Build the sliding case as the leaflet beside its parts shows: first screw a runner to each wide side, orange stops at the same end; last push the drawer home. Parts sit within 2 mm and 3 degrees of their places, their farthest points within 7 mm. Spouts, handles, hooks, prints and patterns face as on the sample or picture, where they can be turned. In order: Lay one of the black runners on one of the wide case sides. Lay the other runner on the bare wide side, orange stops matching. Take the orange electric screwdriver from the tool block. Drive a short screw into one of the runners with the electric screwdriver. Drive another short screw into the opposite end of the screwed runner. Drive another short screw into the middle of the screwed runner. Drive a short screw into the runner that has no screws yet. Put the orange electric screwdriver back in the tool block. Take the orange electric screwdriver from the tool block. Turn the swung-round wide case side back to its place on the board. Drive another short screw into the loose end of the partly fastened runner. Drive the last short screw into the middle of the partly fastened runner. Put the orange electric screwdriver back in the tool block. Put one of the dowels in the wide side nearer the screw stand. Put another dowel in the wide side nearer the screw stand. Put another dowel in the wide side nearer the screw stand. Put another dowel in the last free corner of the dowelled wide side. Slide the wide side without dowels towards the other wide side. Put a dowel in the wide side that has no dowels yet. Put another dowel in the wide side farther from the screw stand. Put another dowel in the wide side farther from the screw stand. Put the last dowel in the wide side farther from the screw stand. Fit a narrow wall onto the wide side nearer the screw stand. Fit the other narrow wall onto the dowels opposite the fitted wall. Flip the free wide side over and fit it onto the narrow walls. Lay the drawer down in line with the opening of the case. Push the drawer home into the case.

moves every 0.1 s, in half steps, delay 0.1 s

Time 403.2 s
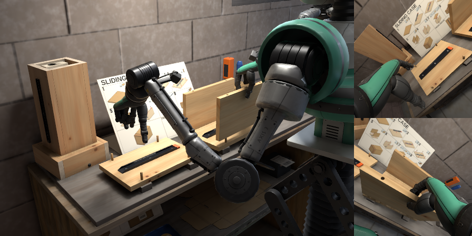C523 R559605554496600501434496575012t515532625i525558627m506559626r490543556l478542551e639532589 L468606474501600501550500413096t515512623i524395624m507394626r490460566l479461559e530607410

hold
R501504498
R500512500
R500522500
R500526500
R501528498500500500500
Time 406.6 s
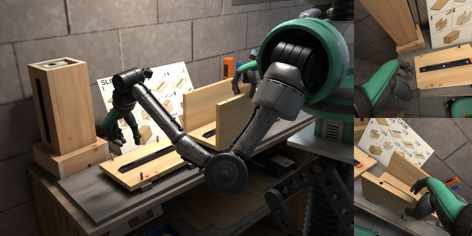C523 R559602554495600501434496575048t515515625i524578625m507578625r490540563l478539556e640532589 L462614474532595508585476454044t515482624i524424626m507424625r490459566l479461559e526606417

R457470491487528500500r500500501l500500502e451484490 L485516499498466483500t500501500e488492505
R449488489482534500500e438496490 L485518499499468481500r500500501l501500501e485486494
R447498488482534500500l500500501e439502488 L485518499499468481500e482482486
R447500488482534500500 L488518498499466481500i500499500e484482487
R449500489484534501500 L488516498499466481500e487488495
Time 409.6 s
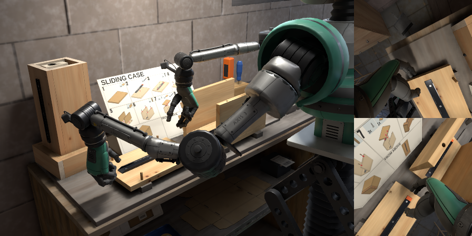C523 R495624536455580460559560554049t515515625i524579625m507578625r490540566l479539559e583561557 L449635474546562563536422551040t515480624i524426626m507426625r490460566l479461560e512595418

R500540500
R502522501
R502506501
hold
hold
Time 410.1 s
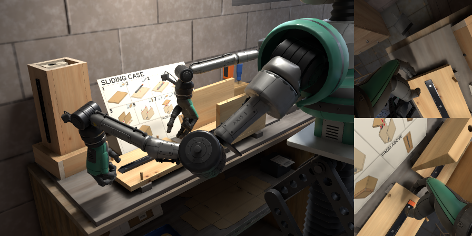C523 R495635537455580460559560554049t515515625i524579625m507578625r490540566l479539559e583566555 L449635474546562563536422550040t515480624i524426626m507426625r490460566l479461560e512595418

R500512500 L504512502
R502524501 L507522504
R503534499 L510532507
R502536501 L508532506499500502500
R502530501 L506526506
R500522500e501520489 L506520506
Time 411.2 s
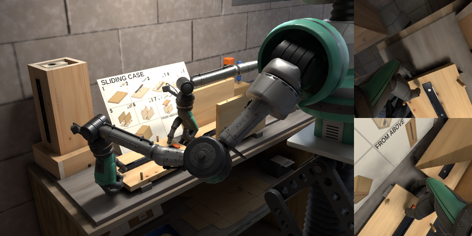C523 R494647536453578458558563553049t515515625i524579625m507578625r490540566l479539559e584574551 L453646478546563563537422551040t515480624i524426626m507426625r490460566l479461560e516599419

R485500485498500504500 L513500518
R489498490498500504500
hold
Ri500499500
R502500501
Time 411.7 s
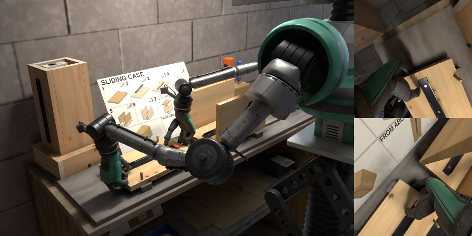C523 R491647533452576457556565551049t515515625i524579625m507578625r490540566l479539559e583574548 L455647481546563563537422551040t515480624i524426626m507426625r490460566l479461560e517600420

Rt500503500i500499500m500497500 Lt500498500i500503500m500503500
Rt500505500i500501500m500495500 Lt500496500i500505500m500505500
Rt500505500m500495500 Lt500496500i500505500m500505500
Rt500505500m500499500 Lt500496500i500501500m500505500
Rt500505500 Lt500497501m500505500
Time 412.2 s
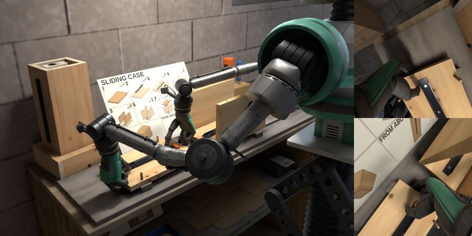C523 R492647534452576457556565551044t515519625i524579625m507575626r490540566l479539559e583574549 L455647481546563563537422551033t515477624i524429626m507430625r490460566l479461560e517600420

Rt500504500 Lt500497501m500501500
Rt500504500 L502498501t500496500m500500499
Rt500504500 Lt500494500
Rt500504500 Lt500494500
Rt500504500
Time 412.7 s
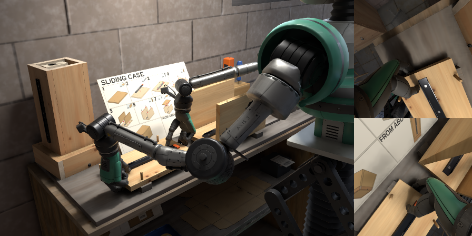C523 R492647534452576457556565551039t515524625i524580625m507576626r490540566l479539559e583574549 L455647481546563563537422551028t515473625i524428626m507431626r490460566l479461560e517600420

Rt500504500
Rt500500499 Lt500494498i500505499m500504499r500500499l500500499
Rt500506498i500497500m500496499 Lt501488496i499508498m499507498r500500497l500500497
Ri500496500r500500498l500501498 Lt501483494i499510498m499509497
Rm500495499r500500497 Lr500500497l501500497
Lm500509497r500500497l501500498
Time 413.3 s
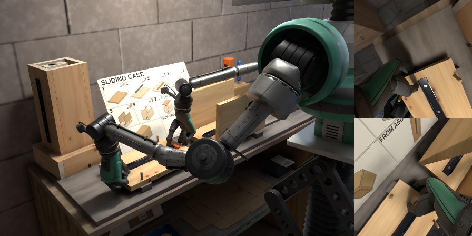C523 R492647534451576457556565551032t515530624i524578625m507575625r490540565l479539558e583574549 L455647482546562563536422551021t515466624i524430625m506432625r490460564l479461557e517600420

Rr499501498l500500498 Lr500500497l501500498
Lr500500497l500500498
Rr500501499 Lr500500497l500500498
Rr500500499 Lt502483494i499510498m499510496l500500498
R500498500 L502496501t502481493i499511498m499511496r500499498l500499498
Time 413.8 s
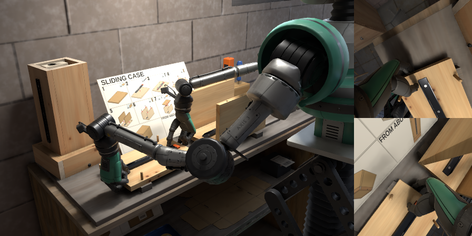C523 R492647534451576457556565551031t515530624i524578625m507575625r490541562l478540556e583574549 L455647482546562563536422551020t515466624i524430625m507432625r491460559l479460554e517600420

R502496501 L502494501
R502490501 L504490502r499499498l500499499
R504486502t501505499i499496499 L504486502t502481493r499499499l500499499
R504482502t501505499i499495499m499496499 L504484502
R502482501t501506498i499494499m499495498r500500499l501501499 L502484501
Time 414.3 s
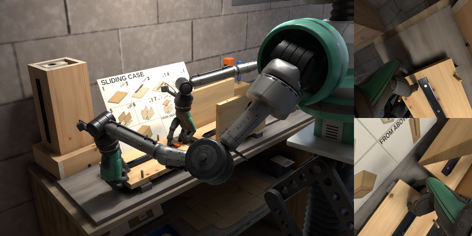C523 R492646534451576457556565551030t515531623i524578625m507574625r490541561l478539556e583574550 L456645482546562563536422551019t515466624i524431625m506432625r490459557l478459552e517600420

Rt501507498i500494499m500494498 Lr500498499
Rt501508498i500493499r500501498 L500494500
R503496499t501509498m500494499l500500499
Rt501510497i499493499
Rt501511497i499492499m499493498r500500499l500500499 L503496499
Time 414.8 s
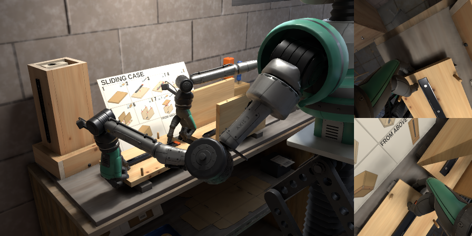C523 R492644534451576456556565551028t515532623i524577625m507573625r490542560l479540554e584573551 L456644482546562563536422551019t515466624i524431625m506432625r490457556l478459551e517600420

R500496500501500498500t501512496r500500498l500501499
Rt501513496i499491499m500492497r500501498l500501499
hold
Rt502515496i499490499m500491497r500501499l500500499 L500498500
hold
R503492499500500500500t502516495i499489499m500490497r500500499l500500499 L502490501
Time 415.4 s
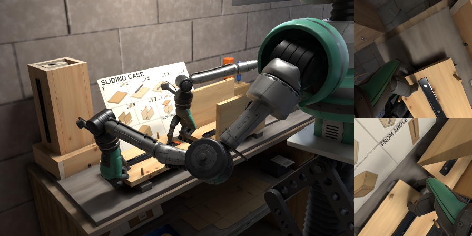C523 R492644534451576456556566551027t515532623i523577625m506572625r490543558l478541553e584573551 L456643482546562563536422550019t515465624i524431625m506432625r490457556l478459551e517600420

R503484499499500502500 L502484501
R502476501498500504500 L500474500502500501500
R502468501494500506500 L501466498503500499500
R504452500493500510500 L501452498505500496500
R504436500488500514500 L503436499507500495500e483478489
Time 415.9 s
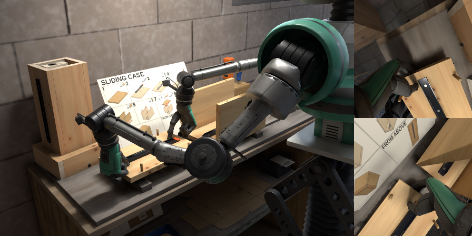C523 R492639534449572454554569549025t515534623i523575625m507571625r490542557l478541552e586573555 L456639482546561564536421549019t515465624i524431625m506432625r490457556l478459551e516599419

R504422502483498518500 L502420501510500494500e476458474
R504412502481500519500t500514495i499489498m499489496r500501499l501501499 L503410499510502494500t501484494i498511497m500512495e469444464
R503402499480500521500t500511496m499488496e537484546 L501402498511502492500e468434463
R503400499478498525500e537486542 L501398498512502490500e469430465
R500396500478498525500t500511497e535488537 L501394498514500491500e473428470
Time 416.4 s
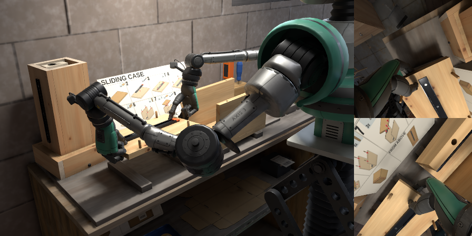C523 R492622535439558446543581539017t516539622i523572625m506570624r490543556l478542551e595570568 L456621482550553568532415543016t516463623i523431625m506433625r490457556l478459551e510588413

R503400499478500525500e532492530 L501396498514500491500e477430474
R503406499483500520500t500512496i500493499m500490497 L501406498511500492500e481436481
R503416499488498514500t499512496i500492499m500489497 L501416498507500495500e486446488
R500432500492498507500 L500432500504500497500e488462498
R500450500496500503500t499513495i500492498m499489496 L500446500e490472502
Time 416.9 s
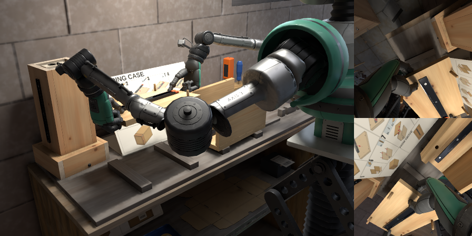C523 R492594534430534437525594523013t516540622i523569624m506567624r490543556l478542551e602567575 L455592481553542574525409534015t516463623i523433625m506434624r490457556l478459551e504571407

R500474500t499514495m499488496 L502470501e495486502
R501488498 Le500496500
R501498498
hold
hold
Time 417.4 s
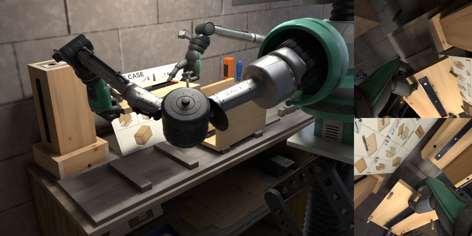C523 R492587534429532437524595522013t516539623i524568624m506566624r490543556l478542551e601564575 L455585481554541574525409533014t516463623i523433625m506434624r490457556l478459551e503568407

R508492506505500507500 L510496507507500504500
R518486514510498515500t500518492i499490497m500487495 L518494514515500510500t500482493i500511497m499511496
R532480526515498519500t500519492 L533492524521500516500t500481492m499512495
R544478537518498521500t500520491m499486495 L546490538525500518500t501480492i499512497m499513495
R556474552521498525500 L557490555528500519500
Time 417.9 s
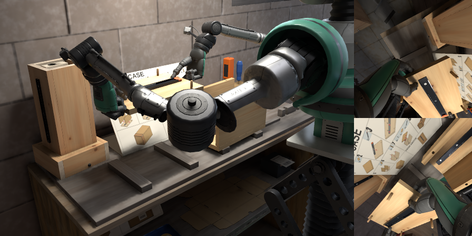C523 R496584538427530439514595529013t515539623i524567624m507567624r490543556l478542551e607565579 L459584485550537578532408523014t515463623i523434625m506434624r490457556l478459551e506567401

R564472563524496528500 L563490565531500523500
R567472569525494529500e603500536 L566490573533502524500
R568474572525494529500e607498529 L565488577534502522500
R570472578525494529500e613500521 L565486582535502523500
R572474578525494529500e613498512 L566490585534500525500
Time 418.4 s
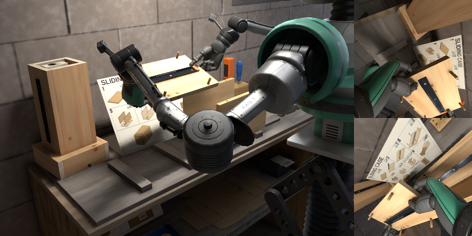C523 R513577556422524442489586549012t515540623i524567624m506566624r490543556l478542551e630565588 L474581503544523587550414498013t514462623i523434625m506434624r490457556l478459551e514576396

R569472579527494530500e611494504 L565490586533502524500
R568474581527494530500e607492495 L563488587533502524500
R564478579525494529500e601492488 L560492588533502524500
R563484578526494527500e595488482 L555496588533502524500
R560488575528492528500 L552498586533504524500
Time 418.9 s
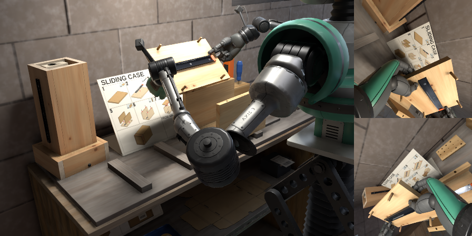C523 R531571577420517443466566567012t514540623i524567624m506566624r490543556l478542551e659563589 L490579526542507591568431474013t514462623i523435625m506435624r490457556l478459551e517587400

R558488571528492528500 L549498582532504526500
R554490565526492527500 L546500576532504526500
R551490558526494527500 L543500573532504526500
R547490552528494528500 L537500567532504526500
R544492546529494527500 L533498562532504526500
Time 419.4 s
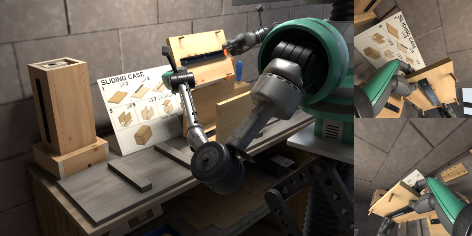C523 R545568594420512441449538577012t513540623i524566624m506567624r490543556l478542551e677560583 L501579546545492589579458456012t513462623i523436625m506435624r490457556l478459551e520601414

R537494537529494527500 L527498555532504526500
R532494530529494527500t504520492m500485494 L524498549532504526500t505480492m500513495
R527494521529492527500 L520500540531504528500
R524496510529492527500e505560482 L515500531529506527500
R518502500529494527500e497584476 L508502523529506527500
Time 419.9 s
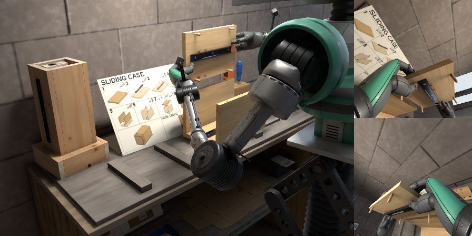C523 R554566603421510440440507580012t513539623i524565623m506566624r490543556l478542551e684563578 L507578558551482584584489447012t513462623i523436624m506435624r490457556l478459551e521605424

R515508492530494525500e485604467 L501504514529504527500
R512508486530494525500e476610460 L499504506530504529500
R514510482530494525500e473602456 L502504501530506529500
R515510481530494525500t504522490i499494499m500487495e472586458 L504502497530506529500t506479492
R516510479530494525500e472574458 L506502497528506528500
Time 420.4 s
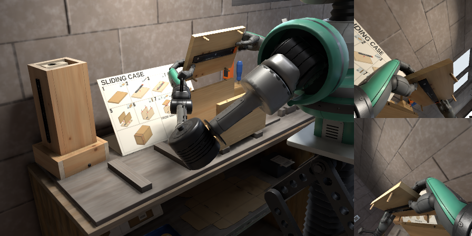C523 R559567601422510438439469572012t514538624i524564623m506565624r490543556l478542551e681587570 L508578561561475575579528446012t513463623i523436624m506435624r490457556l478459551e508593428

R518510475530496525500e472564458 L507502495527506530500t506477491i499510497m500513495
R518512474533496524500e472556458 L508500493527506530500
R518516474533496524500e471552460 L506504492527506530500
R518520474533494524500e470546462 L509508491527506530500
R519524472531496523500e472542463 L510510489528504533500
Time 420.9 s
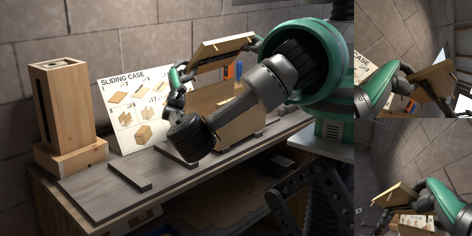C523 R564571595422511439447437557012t515538623i523564624m507565623r490543556l478542551e674602559 L510579558570475567565560453012t513463624i523437624m507436624r490457556l478459551e507592435

R519526472531496523500e474536464 L510510489528504533500t506476490
R517528473533496524500e474532468 L510510489526504532500
R516526474534496522500t504524490m499489496 L510508489526504532500
R516522474534498522500 L510506489526504532500
R515520476534498522500 L509500491526504532500
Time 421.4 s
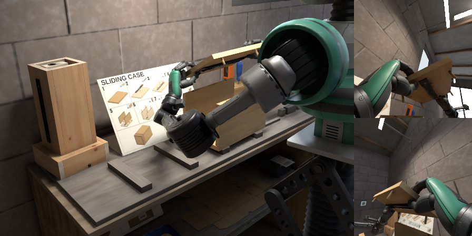C523 R569577589421513441461414534012t516537624i523564624m507563623r490543556l478542551e668611551 L513581555578481560544585470012t515464624i523437624m507438623r490457556l478459551e507593443

R513516480533498524500 L508494493525502534500
R512512481533498524500t501524489m499491497 L507492495525502534500t504474489m499509497
R508510484534500522500 L505490496526502532500
R505508487532500521500 L504488497524500531500
R503508490528500519500e482502504 L501488498521498529500
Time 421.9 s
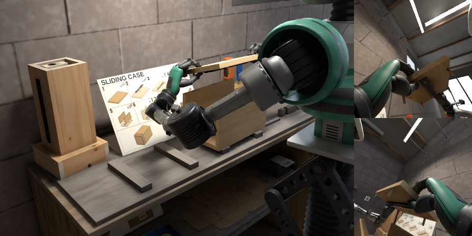C523 R572580585418514445480402506012t517537624i523565624m506563623r490543556l478542551e662615547 L516580552584491554517598491012t516464624i523437624m506438623r490457556l478459551e507591450

R502508492521500516500 L499490502517498523500
R500504496515500510500 L499494502510500515500
R499502497511498506500t499525489m499492498 L499496502506500510500t502474489
hold
hold
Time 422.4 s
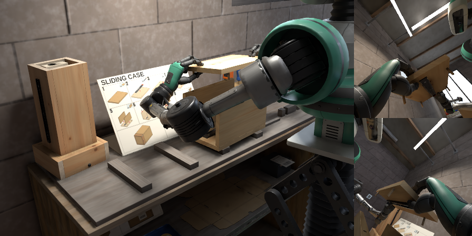C523 R572581585416513447490401491012t517537624i523565624m506563623r490543556l478542551e658616548 L516579552585497553502600503012t516464624i523437624m506439623r490457556l478459551e506589455

hold
R497506496e481514488 L498504504
R499520497e450538474 L497520505e506532501
R496538498e434560467 L497538505e509558500
R496550500498500499500e436566471 L495548504e505570498
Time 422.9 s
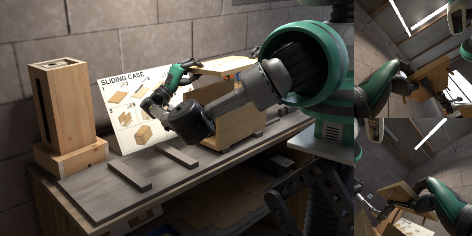C523 R573584584416513447490401491012t516537624i523565624m506563623r490543556l478542551e654619546 L516581552585497553502600503012t516464624i523437624m506439623r490457556l478459551e506591455

R496546498e444562477 L495544504e502566496
R497532496e453550482 L499532502t501474488m499508497e500554496
R500512496e461528488 Le502532496
Rt499525489m500493498e477508492
hold
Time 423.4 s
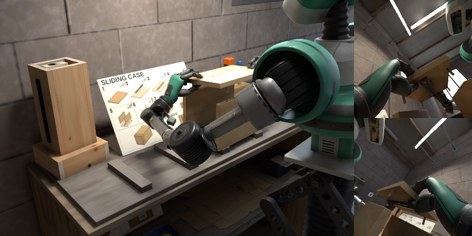C523 R572593585416513447490401492012t516537624i523565624m506563623r490543556l478542551e640632540 L516590552584497554502600503012t515464624i523437624m506438623r490457556l478459551e507606455

hold
L502500501
hold
hold
hold
R499508497506500501500t498525488 L502510501504500502500
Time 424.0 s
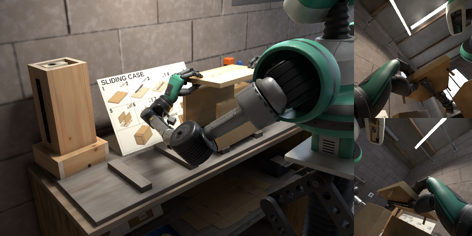C523 R572593585416513447490401492012t516537624i523565624m506563623r490543556l478542551e639632540 L516590552584497554502600502012t515464624i523437624m505438623r490457556l478459551e508606455

R501516498510500503500e512498507 L502522501507500504500
R501520498510500503500e519498510 L504524502509498505500m500507498
R500516500508500502500e520498509 L504520502507498504500
R499508497 L502512501504500502500
R499502497
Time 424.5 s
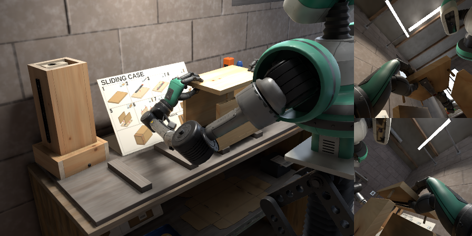C523 R572597585416514448492401486012t515537624i523565624m506564624r490543556l478542551e642632541 L516594552584496554500600508012t515464624i523437624m506438624r490457556l478459551e509607457

hold
hold
R498498499497500496500e508498502 L503498499496500498500
R498498499496500495500e517498502 L503498499495500497500
R501498498496498495500e520498504 L503500499495500497500
